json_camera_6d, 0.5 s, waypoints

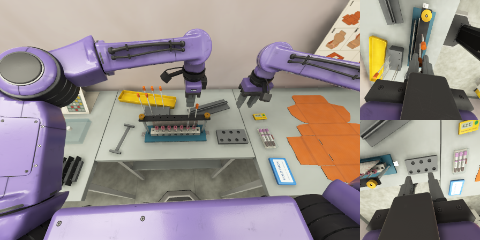R 276 -69 562, 0 55 83, 100 -4 3, 37. L 40 -71 516, -1 56 83, 2 83 -56, 11. Base. Head -3 56. Camera 650, 0 -56 -83
{"right": {"position": [0.276, -0.069, 0.562], "rotation": [-0.051, -0.832, 0.553, 0.999, -0.043, 0.027], "gripper": 0.037}, "left": {"position": [0.040, -0.071, 0.516], "rotation": [1.000, -0.012, 0.021, 0.022, 0.829, -0.559], "gripper": 0.011}, "base": [0.000, 0.000, 0.000], "head": [-0.048, 0.979]}

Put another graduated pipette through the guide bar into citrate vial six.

{"right": {"position": [0.276, -0.069, 0.562], "rotation": [-0.050, -0.832, 0.553, 0.999, -0.043, 0.027], "gripper": 0.037}, "left": {"position": [0.040, -0.058, 0.533], "rotation": [1.000, -0.012, 0.021, 0.022, 0.830, -0.558], "gripper": 0.008}, "base": [0.000, 0.000, 0.000], "head": [-0.047, 0.978]}
